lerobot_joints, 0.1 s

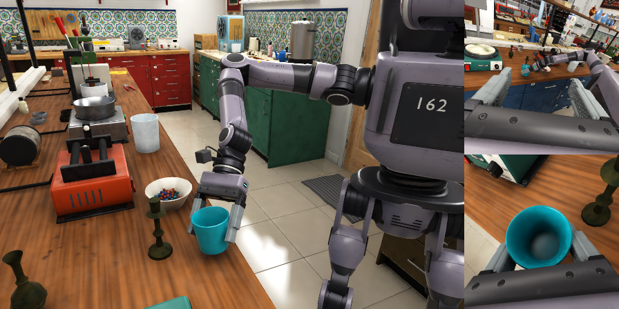R joints -46 99 25 111 -128 28 59, 500 -432 55, 73 5 -69, -5 -99 -12, 75. L joints 49 27 -2 139 -86 76 15, 311 86 375, 24 -97 -10, -96 -25 9, 94. Torso joints 362. Camera 941 -209 457, -84 -34 -42, -38 92 1
{"right_j1.pos": -45.7, "right_j2.pos": 98.9, "right_j3.pos": 24.5, "right_j4.pos": 111.0, "right_j5.pos": -128.3, "right_j6.pos": 28.2, "right_j7.pos": 58.6, "right_grip.pos": 80, "left_j1.pos": 49.2, "left_j2.pos": 26.6, "left_j3.pos": -1.7, "left_j4.pos": 138.9, "left_j5.pos": -86.5, "left_j6.pos": 76.5, "left_j7.pos": 14.8, "left_grip.pos": 100, "t1.pos": 362.5}

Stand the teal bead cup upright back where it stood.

{"right_j1.pos": -50.3, "right_j2.pos": 103.9, "right_j3.pos": 24.1, "right_j4.pos": 108.0, "right_j5.pos": -132.0, "right_j6.pos": 23.5, "right_j7.pos": 58.9, "right_grip.pos": 70, "left_j1.pos": 49.2, "left_j2.pos": 26.6, "left_j3.pos": -1.6, "left_j4.pos": 139.0, "left_j5.pos": -86.4, "left_j6.pos": 76.5, "left_j7.pos": 14.8, "left_grip.pos": 100, "t1.pos": 362.5}
